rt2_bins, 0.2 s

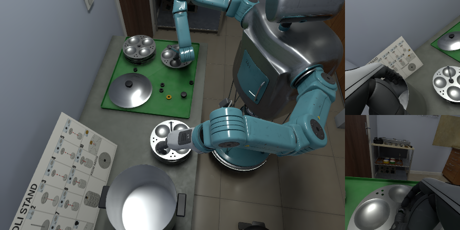R 363 -374 20, 33 -43 -84, -79 -61 0, 7, tips 18 31 107, 18 62 108, 7 44 69. L 604 301 368, -14 -3 -99, -88 45 11, 96, tips 15 12 123, 21 -106 124, 4 -106 125. Base. Camera 717 536 989, -17 -49 -86, -93 36 -2

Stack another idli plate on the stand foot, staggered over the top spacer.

0 128 129 140 128 128 133 255 128 126 129 128 130 129 128 128 127 128 128 128 128 128 128 0 128 128 128 128 128 128 128 128 128 128 128 128
